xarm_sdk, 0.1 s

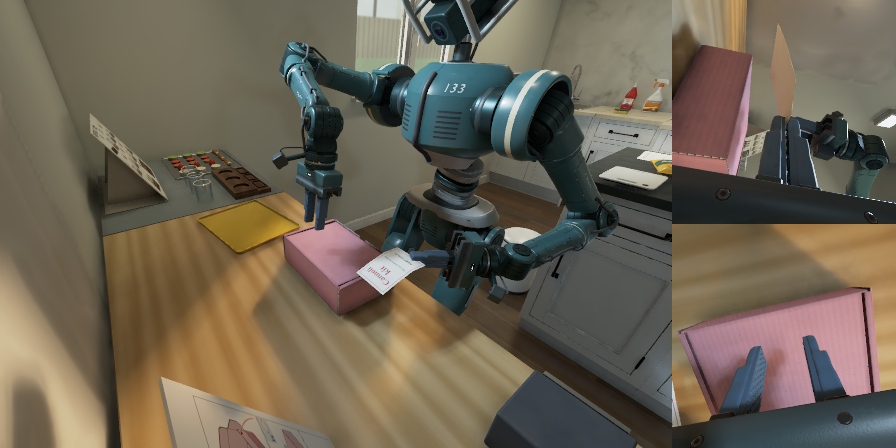R 475 13 156, 15 2 -99, 0 -100 -2, 35. L 357 211 122, 84 -54 6, -6 2 100, 0. Base. Camera 780 526 481, -51 -71 -49, -82 57 1
right.set_servo_cartesian([475.4, 13.4, 156.5, -178.7, -8.4, -0.4])
right.set_gripper_position(270)
left.set_servo_cartesian([357.3, 210.5, 122.5, 86.6, -1.0, 57.5])
left.set_gripper_position(2)
base.move(0.0, 0.0, 0.0)

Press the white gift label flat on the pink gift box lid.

right.set_servo_cartesian([475.3, 13.3, 156.2, -178.7, -8.3, -0.5])
left.set_servo_cartesian([361.7, 156.4, 120.5, 86.2, -1.4, 57.1])
left.set_gripper_position(0)
